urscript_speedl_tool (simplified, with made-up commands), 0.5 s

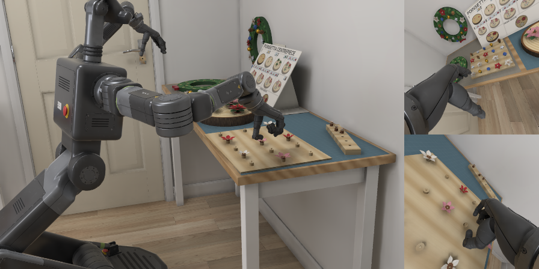R 193 450 1325, 1 100 -1, 91 -1 41, 24, tips 17 20 106, 17 74 107, 6 44 74, -10 40 66, -22 40 59. L -243 236 2044, 0 100 0, -85 0 -52, 96, tips 15 12 123, 21 -106 124, 4 -106 125, -13 -107 122, -28 -104 102. Base. Camera 501, -2 30 95, 100 5 0

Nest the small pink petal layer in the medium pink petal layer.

right: speedl(in_tool([-0.167, -0.008, 0.015, 0.02, 0.02, 0.21]), a=5)
right: rq_move(191)
right: set_thumb([0.000, 0.000, 0.000])
right: set_index([0.000, 0.000, 0.000])
right: set_middle([0.000, 0.000, 0.000])
right: set_ring([0.000, 0.000, 0.000])
right: set_little([0.000, 0.000, 0.000])
left: speedl(in_tool([0.001, 0.001, -0.001, 0.00, 0.00, 0.00]), a=5)
left: rq_move(0)
left: set_thumb([0.000, 0.000, 0.000])
left: set_index([0.000, 0.000, 0.000])
left: set_middle([0.000, 0.000, 0.000])
left: set_ring([0.000, 0.000, 0.000])
left: set_little([0.000, 0.000, 0.000])
set_base([0.000, 0.000, 0.000])
